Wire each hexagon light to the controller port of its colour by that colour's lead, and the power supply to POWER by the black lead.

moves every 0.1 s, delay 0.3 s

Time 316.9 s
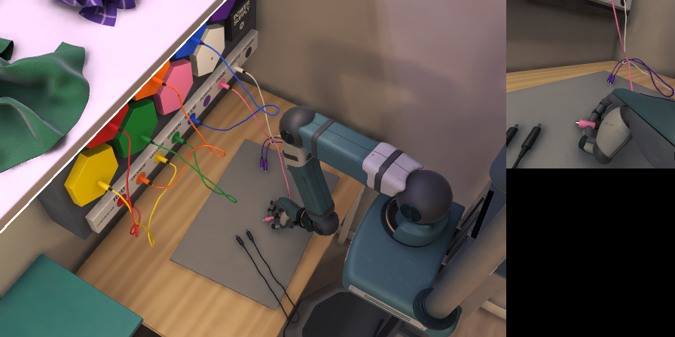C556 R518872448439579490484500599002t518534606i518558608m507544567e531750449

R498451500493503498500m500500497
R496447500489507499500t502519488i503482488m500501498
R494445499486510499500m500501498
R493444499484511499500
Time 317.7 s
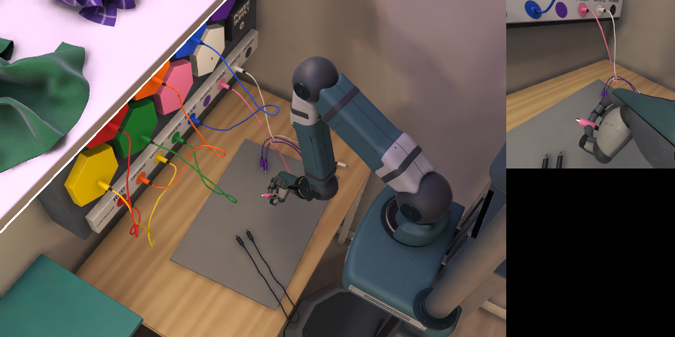C556 R515834448442579478497525597000t518535606i519557608m507545563e536701442

R492443499486514498500
R492443499488514498500
R492443500489514498500
R492443500489514498500
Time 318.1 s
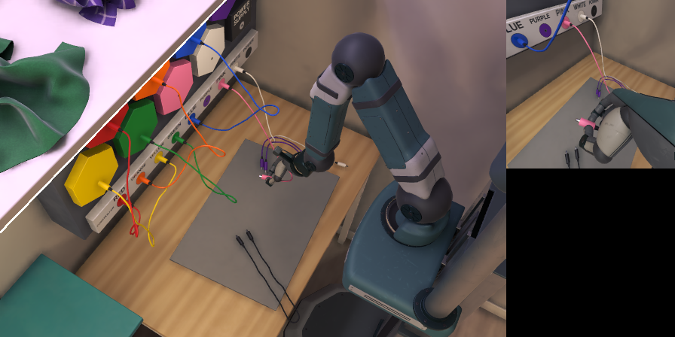C556 R513810448439574473517545588000t518536606i519557608m507545563e554672426

R490443500490515498500
R485446503491514498500
R477451508492512498500
R466463516494509499500
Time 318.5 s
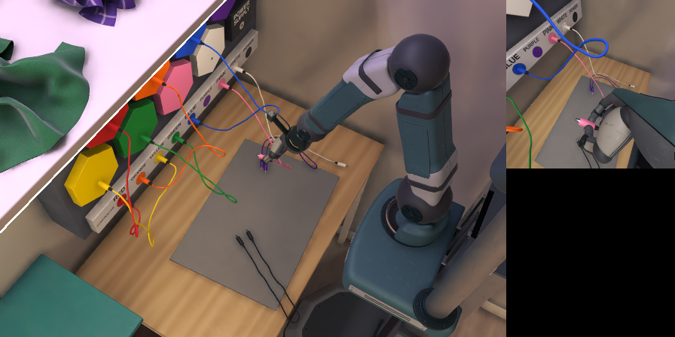C556 R510785447435572474536559573000t518536606i519557608m507545563e574658408

R457476522496506500500
R453490525499503501500
R453499526501501502500
R453502527502500503500
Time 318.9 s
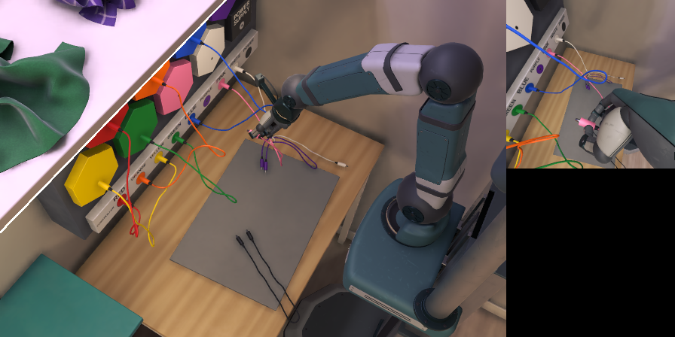C556 R501764451432570478549565558000t518536606i519557608m507545563e581655402

R453503528502499503500
R454504528502499503500
R456505526503499504500
R463504521503499504500
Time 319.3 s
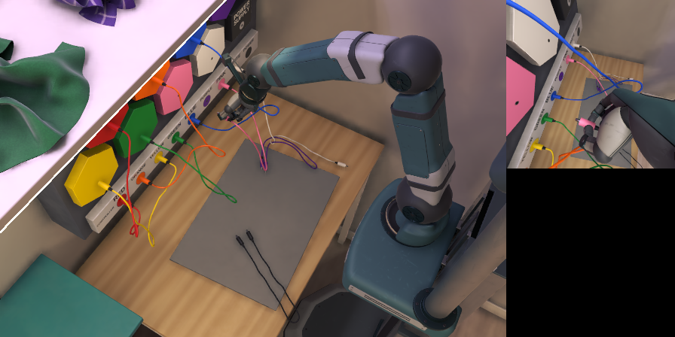C556 R481762462430569480550566556000t518536606i519557608m507545563e567661412

R473503516503500504500
R486501509502500503500
R495500504
hold
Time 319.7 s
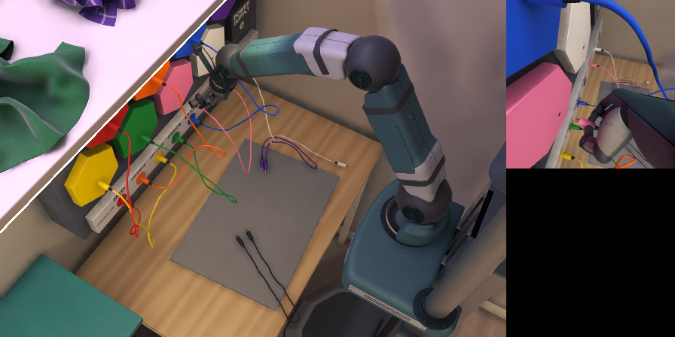C556 R463764473428567481546567558000t518536606i519557608m507545563e554669420

R501500500
hold
hold
hold
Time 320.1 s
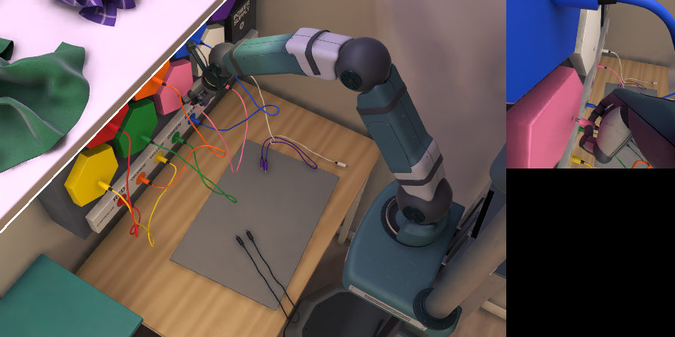C556 R459764475427565482545567560000t518536606i519557608m507545563e552671421

R500500500
hold
hold
R498500501501498501500
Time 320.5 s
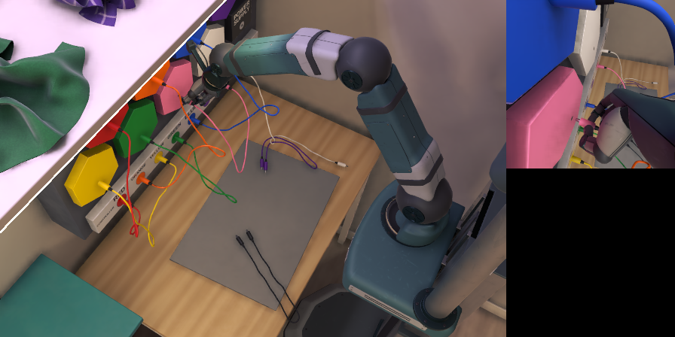C556 R459764475426565482545567560000t518536606i519557608m507545563e552671421

R497500502502497501500
R497500502502498501500
R498499501
R498499501
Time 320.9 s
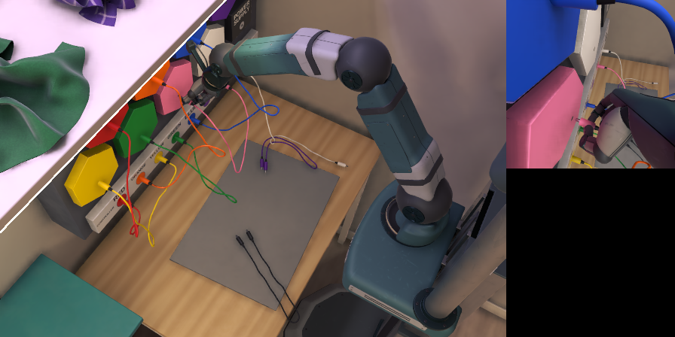C556 R459764475426565481544567561000t518536606i519557608m507545563e552671421

R498500501
R497500501
R497500501
R498500502
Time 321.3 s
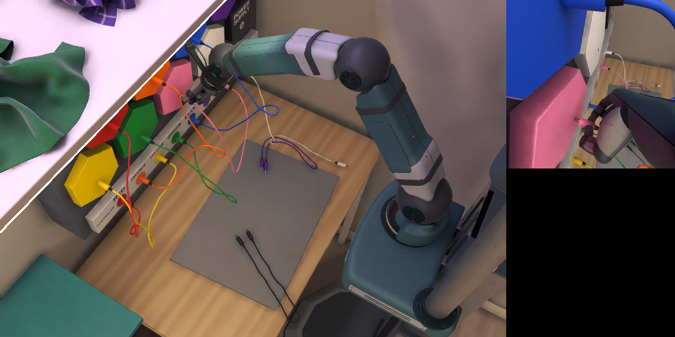C556 R458764476426565481542566562000t518536606i519557608m507545563e551671422

R498501503
hold
R497500502
R497498503
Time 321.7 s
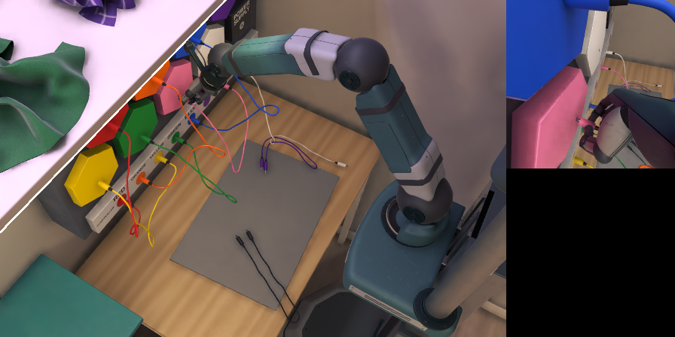C556 R457764476426565481542566562000t518536606i519557608m507545563e551672422

R497498504
R497498503
hold
hold
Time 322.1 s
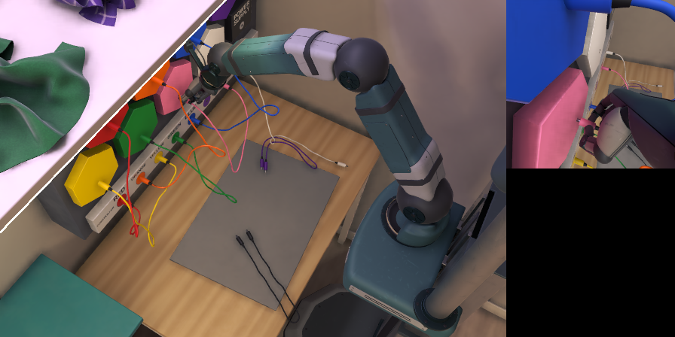C556 R457764476426565481542566562000t518536606i519557608m507545563e551672422

hold
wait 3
R496499503
R494499504500501500500
R492499505t504518489i504482487
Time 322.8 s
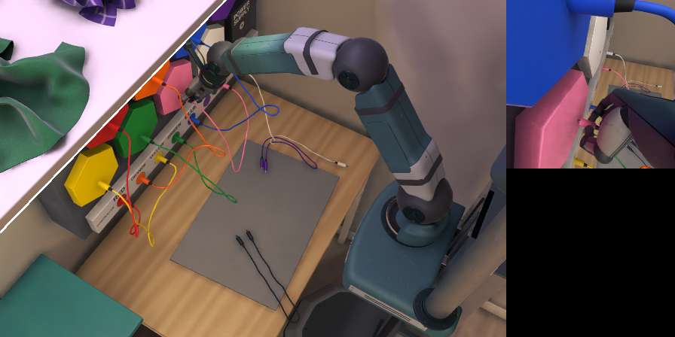C556 R457763477426565481542566562000t517536606i518557608m507545563e551672422

R491499506
R492499505500500500500
hold
hold
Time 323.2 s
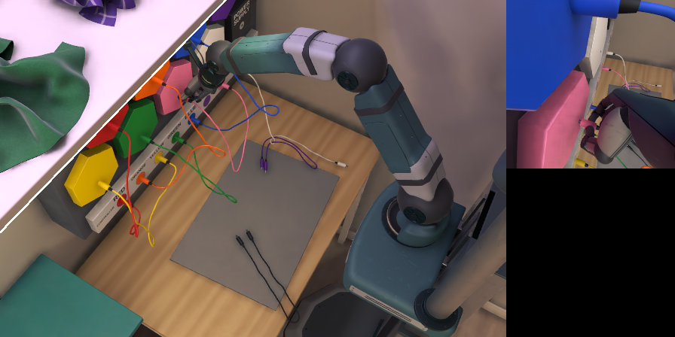C556 R456763477426565481543566562000t516536606i518557608m507545563e550673423

R496500502
hold
hold
hold
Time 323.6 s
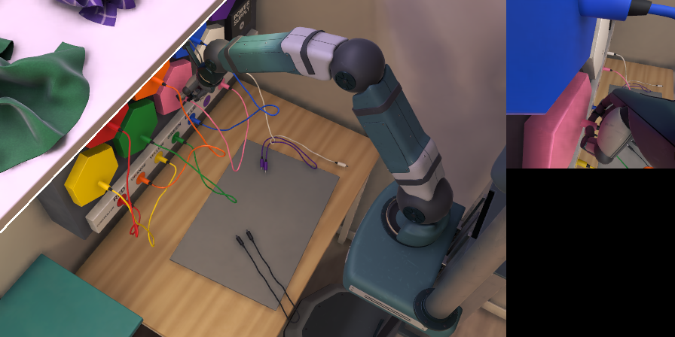C556 R455763478426565481543566561000t516536606i518557608m507545563e549673423

R498500501
R500500500t503514492i503486491
Rt501505498i501495498
R500499500t500499500i500501500
Rt500497500i500503500
Rt499495500i499505500
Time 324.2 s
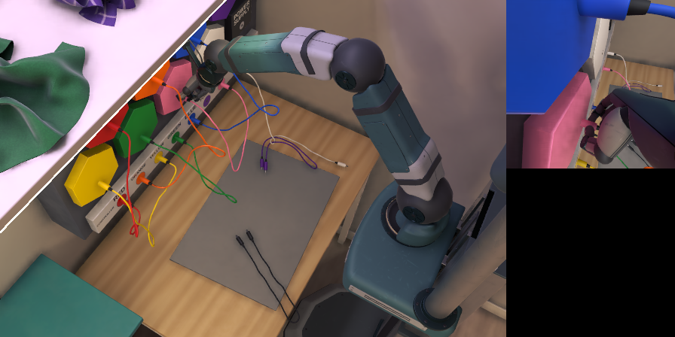C556 R455763478426565481543566561000t516536606i518557608m507545563e550673423

Rt500491500i499509499m500499505
Rt501493501i499508499m500498507
Rt501497500i499504499m500498508
Rm500500506
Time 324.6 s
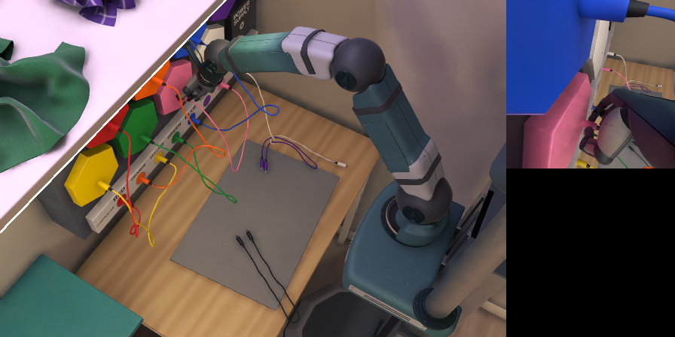C556 R455763478426565481543566562005t516533606i518560608m507545563e550673423

Ri500499500m500501504
R501500500t500498500i500501500
R503498501t500498500
R505495502t500495500i499506500m499500501
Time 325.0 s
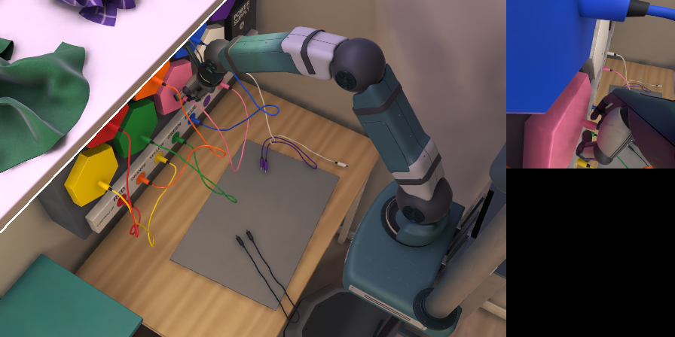C556 R455763478426565481543566562013t517527606i517567607m507543571e550673423

R510491502
R515489501500501499500t499495500i499506500
R521492495500502500500t498490505i498510505
R528496488500502500500
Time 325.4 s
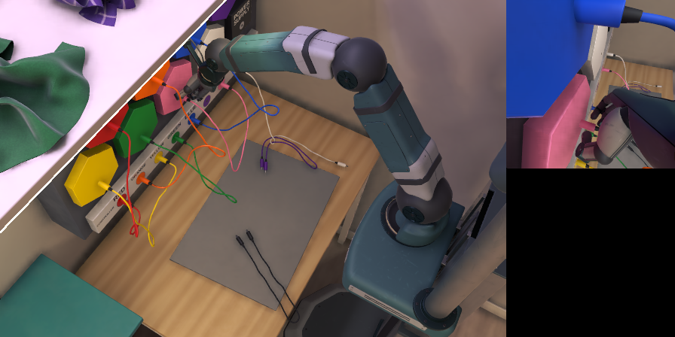C556 R456762478426565482543566562017t517525606i517569607m507544574e551672423

R540499478500502500500t499493504i499506503
R551500470500502500500
R558500466
R560501465500501499500
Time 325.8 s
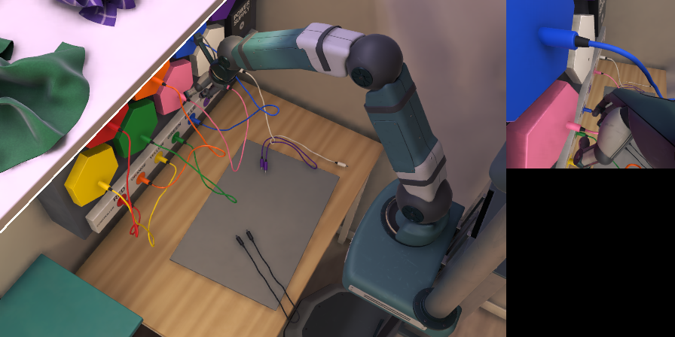C556 R465759476426565483544566561031t515515610i515580612m506544574e557667419

R559505469501499498500
R555512475503495497500
R544522488506489496500
R530531502509483494500
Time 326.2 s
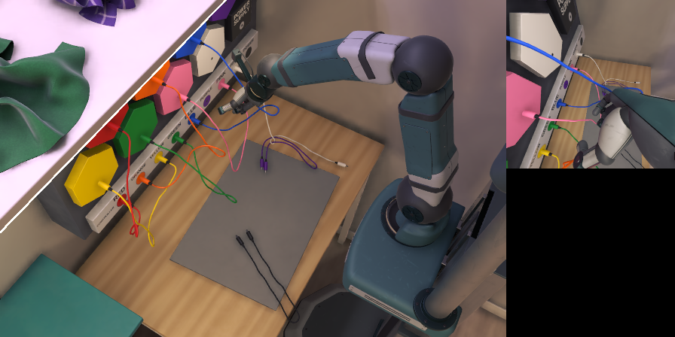C556 R489759463425565485545566560035t515512611i515581612m506544574e575657407

R517536513510479492500
R510537519511478492500
R508537521511478492500
R507537521511478492500t500498504i500504507
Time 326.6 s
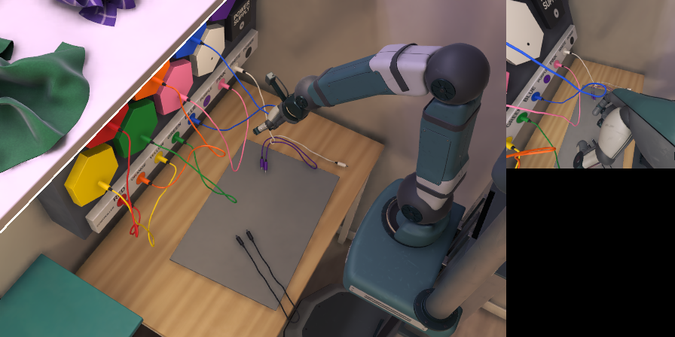C556 R508768457431570480538558572035t515512611i515581612m506544574e584655402

R507537522511478492500t500494511i500506513
R507536522512477491500t500493512
R507537521512476491500t500494508i500504506
R507536521512477491500t503497504
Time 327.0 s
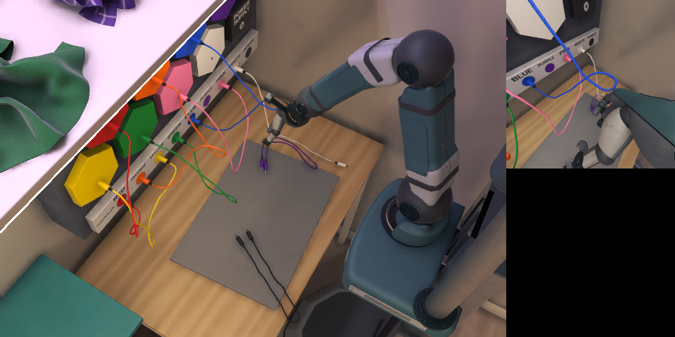C556 R512784464449581472517542589036t515512612i515582613m506544574e573660415

R507536521511477490500t501499501
R507536521511476490500
R507537520512476490500t498499500
R507536520512476490500
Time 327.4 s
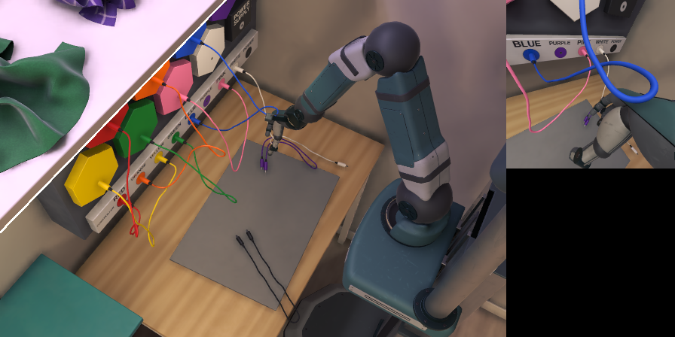C556 R515801473470591473489525596047t516504624i515590625m506544574e564668429

R506536520512476489500
R506536520511476488500
R506537520512476488500
R506537519512475488500
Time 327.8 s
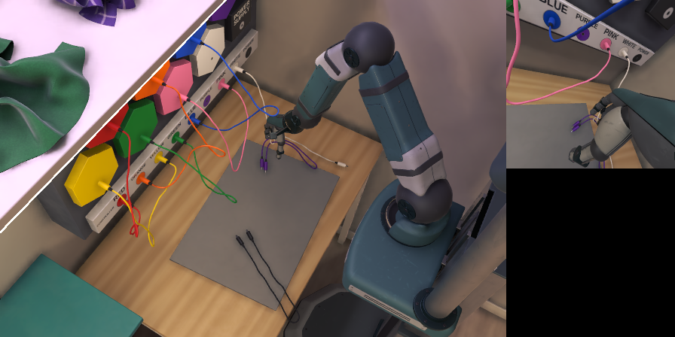C556 R518817482493598482458513590048t515503624i515590625m506544574e557680442

R506536519512475488500
R506537519512476488500
R505539516511479489500
R504540513509483491500
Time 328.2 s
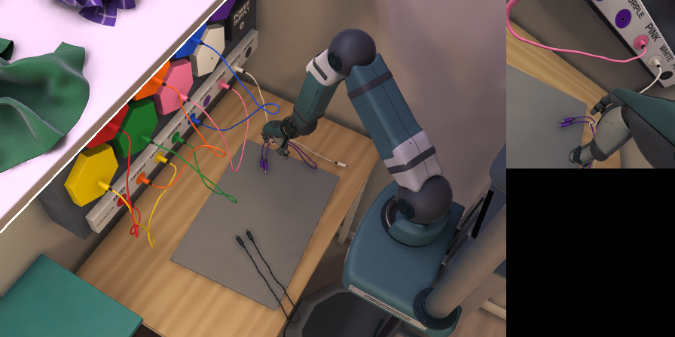C556 R521833491514599501430509571049t515503624i515590625m506544574e552694452

R502537508505490494500
R501530503502496498500
R500517500
hold
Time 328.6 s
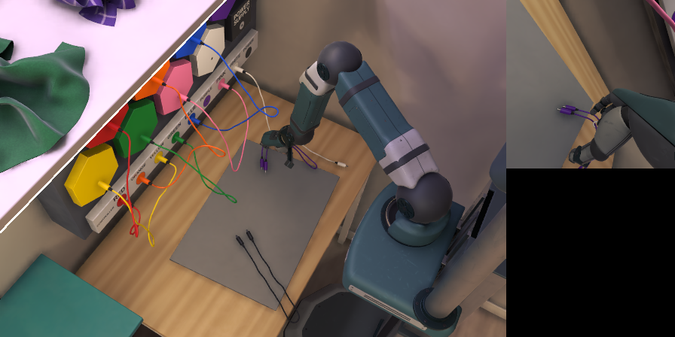C556 R524849499526594522413513547049t515503624i515590625m506544574e549710459

hold
hold
hold
hold
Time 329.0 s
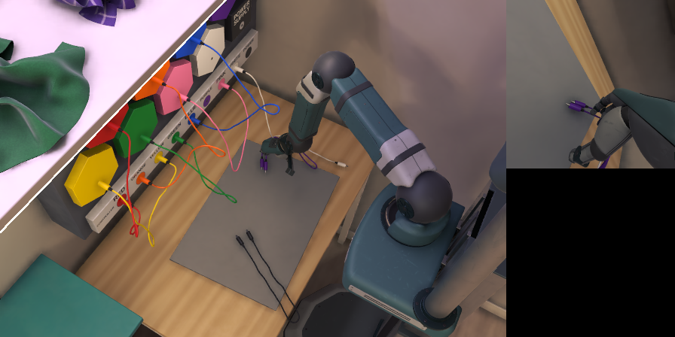C556 R524858500527593525412514545049t515503624i515590625m506544574e548718461

R495507499500499500500
R491513499500498500500
R492515499
R497513499
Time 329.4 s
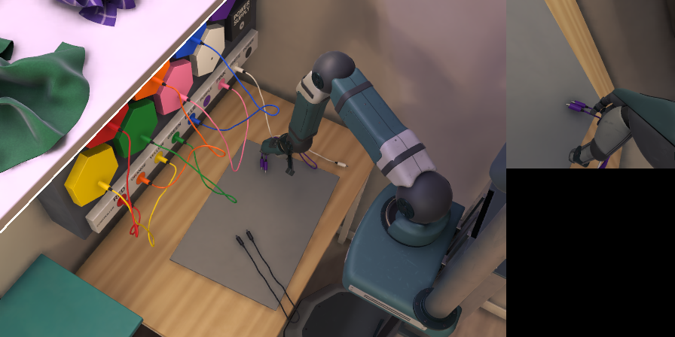C556 R524858500527593525412514545049t515503624i515590625m506544574e548718461

R500511499
R500509500
R499506500
R497502500500499500500
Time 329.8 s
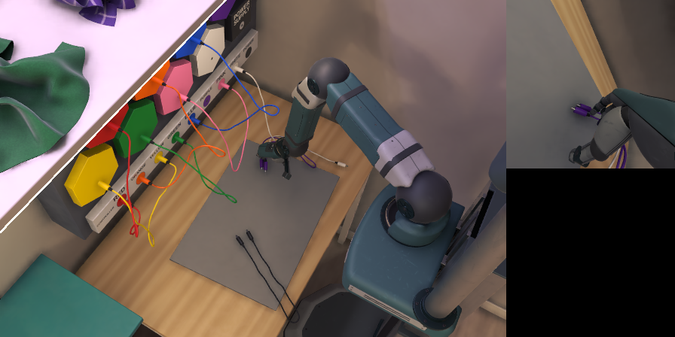C556 R521863500527593525411514543049t515503624i515590625m506544574e546723462

R491500498500498500500
R485500498500497500500
R482500497500497500500
R483500497500497500500t500502498i500497496
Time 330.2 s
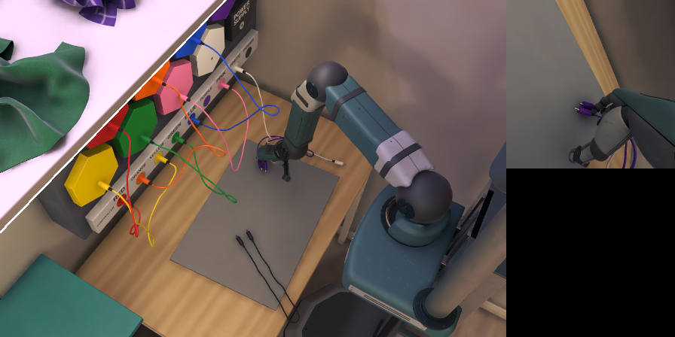C556 R521866500526593525411514543049t515503624i515590625m506544574e545726462

R491500499501499501500t501508493i501488483
R498500501501502503500t501512484i501489483
R501501502502503503500t501510484i502491487
R501502502502503503500t501509488i502491496
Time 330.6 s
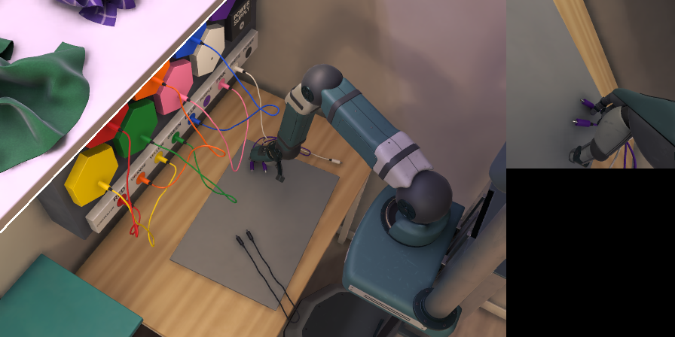C556 R515866499525593526409514539048t515503624i515590625m506544574e542727460

R502502502502503503500t501510495i502489499
R502502502502503503500t500506498i500495500
R502502503502503504500t500503500i500496500
R503503502502503504500
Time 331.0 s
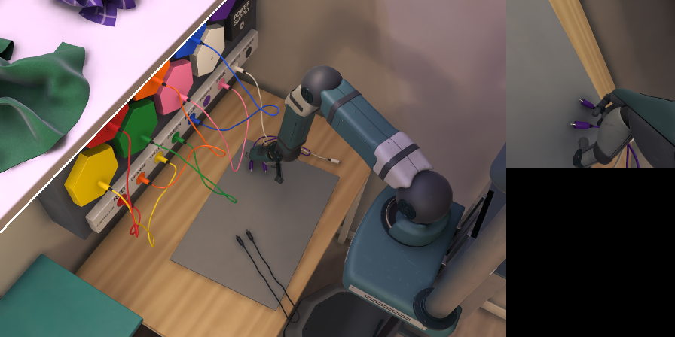C556 R514867499522593528410509542027t516517608i517575607m506544574e542728460

R503503502501503503500
R502503503501503503500t500503500
R501503502
R500503500t501504500
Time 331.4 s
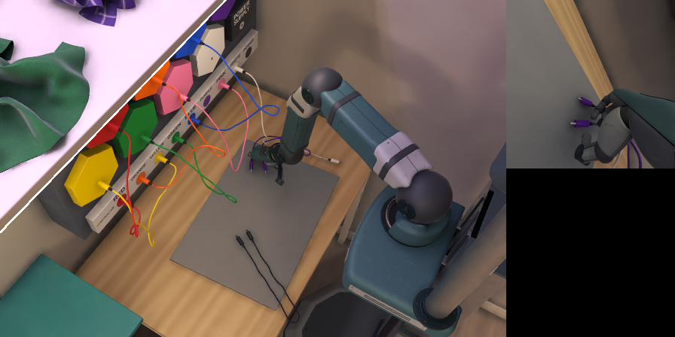C556 R515867500519594529411504545018t517523606i517568608m506544574e543730461

R500504500t500501499i500497499
R500504500t500505498i501492498m501500498
R500504500t500501499i500498499m501500500
R500503500t501507498i501495498m500500498
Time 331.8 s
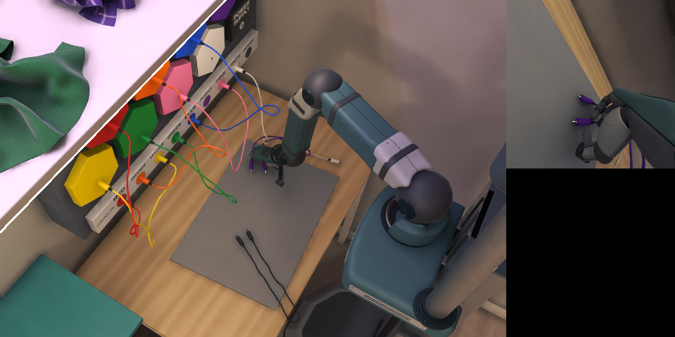C556 R515869501517594530412500548014t517526607i517567608m506544574e543731461

R500502500t500499501i499504501m500500502
hold
Rm500500502
hold
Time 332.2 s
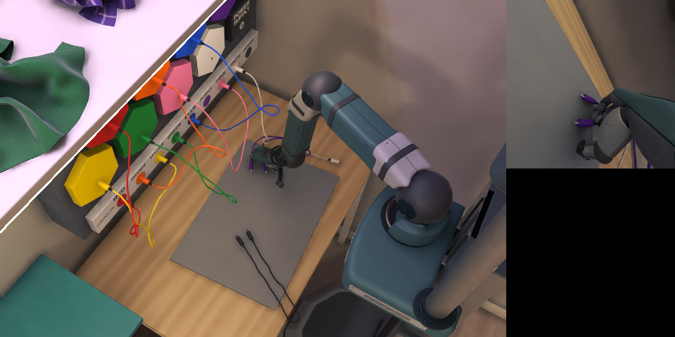C556 R515871501517594530412500548009t517529605i518563606m507544573e543733461

R500500499
R499501497
R498502494500499500500
hold
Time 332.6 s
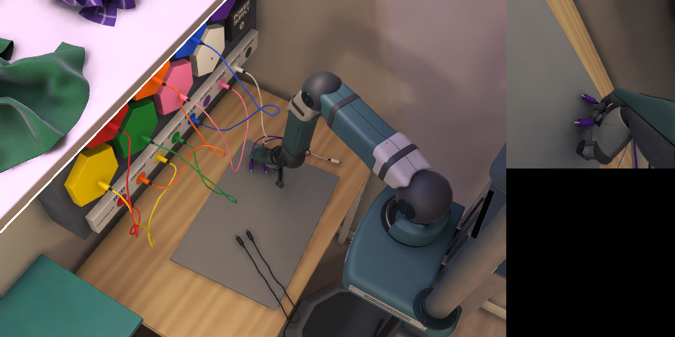C556 R515871501517594530412500548011t517528606i517566607m506544575e543733461

hold
Rt501505500i501496500
hold
Ri500495500
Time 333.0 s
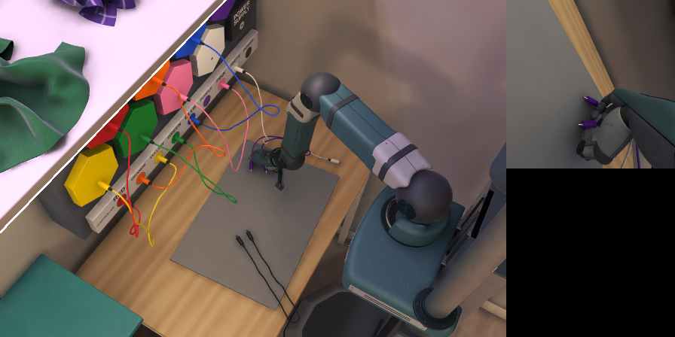C556 R515871500516594530412500547012t517528606i517566607m506544575e543734461

Ri500495500
Rt499497500i500495500
Rt500499499i501498499m500500499
Rt501504498i501497498m500500497
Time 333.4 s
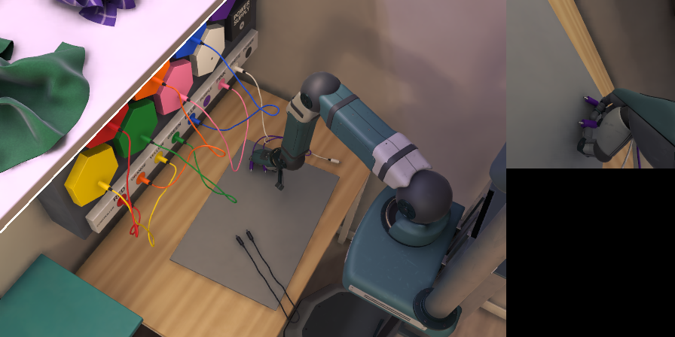C556 R515871500516594530412500547006t518532606i518563607m506544575e543734461

Rt501507497i501495496
Rm500500497
Rt500507497i501493497m500500497
Rm500500497
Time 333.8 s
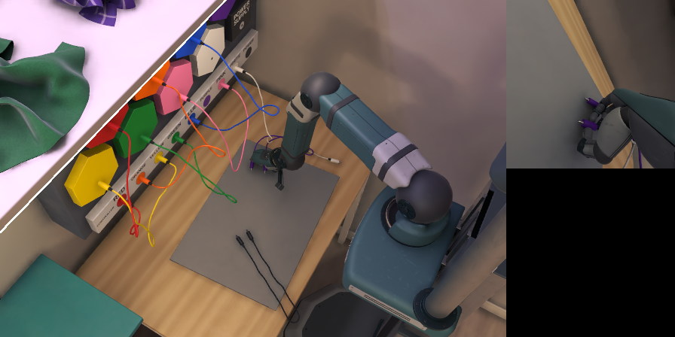C556 R515871500516594530412500547005t518531606i519559607m506544573e543734461

Rt500506498i501493498m500500497
Rt500507498m500500497
Rt500506498m500500497
R500501500497504502500t500504499i501495498m500500497
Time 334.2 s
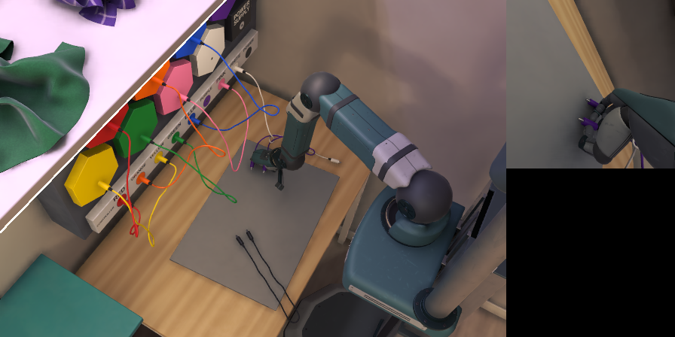C556 R515871500516594530412500547001t518534605i519558606m506544570e543734461

R500502500494510505500t500503499i501496498m500500497
R501502500489517509500i501497499
R501503501486524512500t500502499m500501498
R501502501485527514500i500497499m500501499
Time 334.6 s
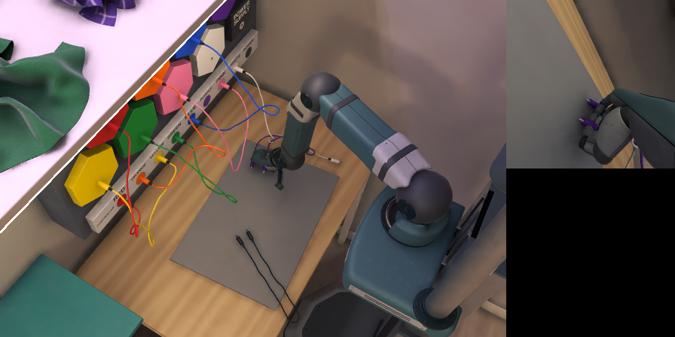C556 R515871499516595528413500549001t518534606i518558607m507544566e543734461

R501502500487528516500t500501500m500501501
R502501500489529518500i500497499m500500502
R502501500490529519500
R501501500491528520500m500499502
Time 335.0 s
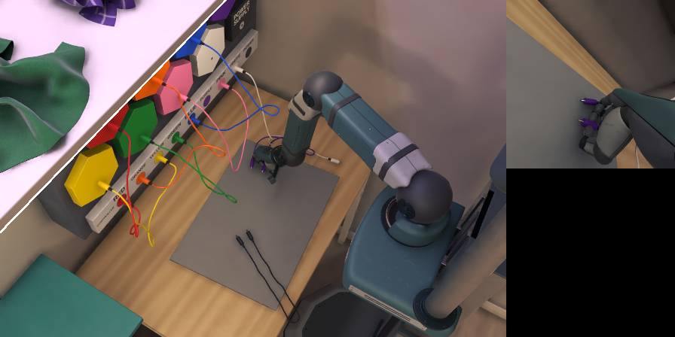C556 R514872499505600506433499575002t517534606i519558608m507545563e544734462

R501501500494527522500
R501501500496525524500i501498499m500500502
R502501499498522524500t501503499i501497499
R501501500499517521500i500497499
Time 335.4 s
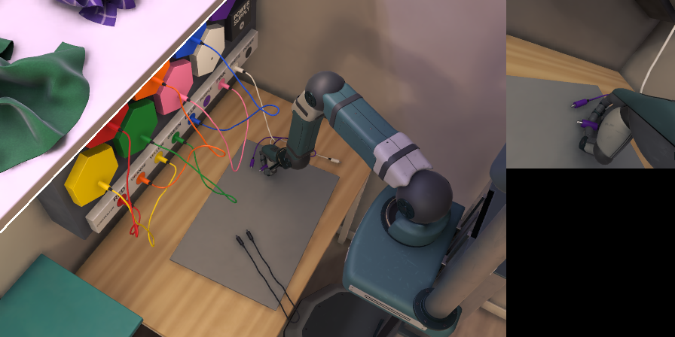C556 R514873498481598494466499594002t517534606i518558608m506544565e546736463

R501501500500512516500
R500501500500507509500
R500500500
hold
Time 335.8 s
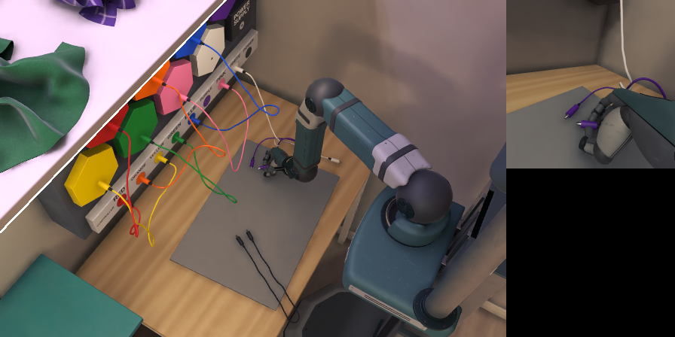C556 R513872498445584502503500600002t517534607i519558608m506544567e547742464

hold
hold
hold
hold
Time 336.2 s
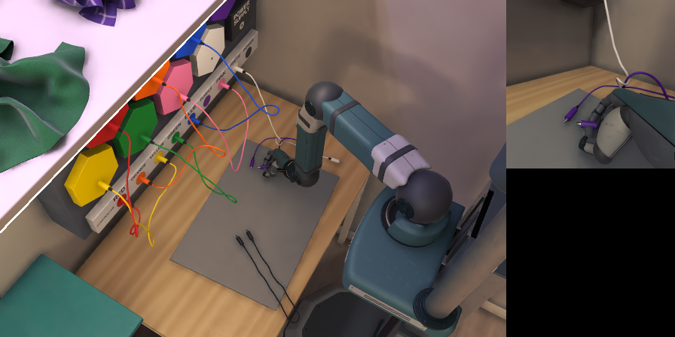C556 R513872498439579505509500600002t517534607i518558608m507544567e547745464

R501496498
R502491494500500500500t501507497i501493497m500500501
R504489482500499500500t502514493i503487493
R507489469500497500500t503520488i504482488m500500499
R509489461500497500500i504482488m500500497
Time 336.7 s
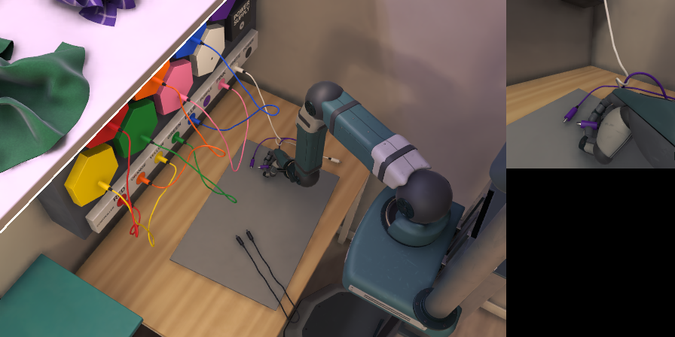C556 R513872498439579505509500600002t517534607i518558608m507544567e547744464

R510489459500496501500
R510487459500496501500t502520488m500500497
R510484459498497501500m500501498
R509476462495499501500
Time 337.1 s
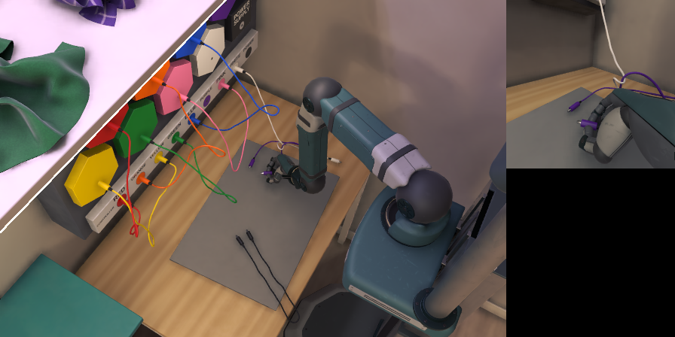C556 R515868489439579504506500600001t518535606i519557608m507544567e544739462

R508468467492502502500
R505459480488506503500
R502453492485511504500
R500449502484514504500
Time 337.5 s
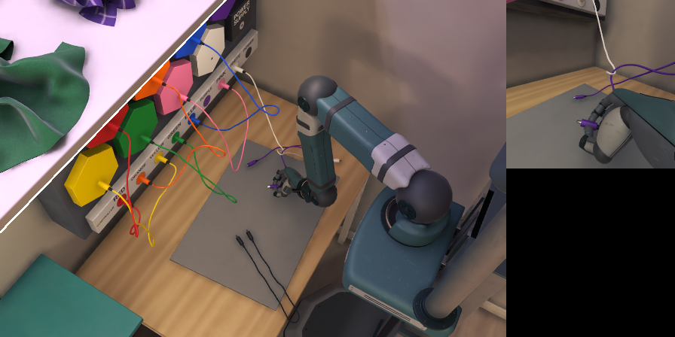C556 R520861471438579500502502600001t518535607i519557608m507545563e541734459

R499449508484515503500
R498448511484516503500
R498448511484517502500
R498448512484517502500
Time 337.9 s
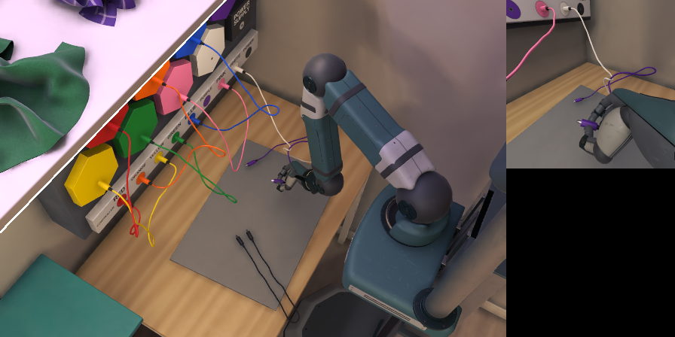C556 R522842464434575493513520597001t518535607i519557608m507545563e543710455

R497449512485517501500
R491451516486516501500
R483456520487513500500
R471468524490509499500
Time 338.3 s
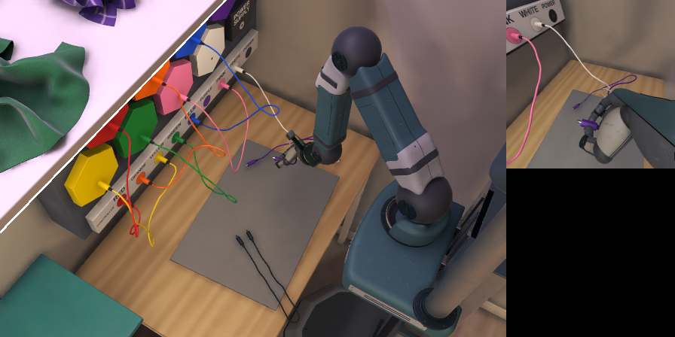C556 R522820469429570492534543583001t518535607i519557608m507545563e555681442

R462480527494504499500
R456492528497500500500
R454500528499498500500
R454503527500497500500
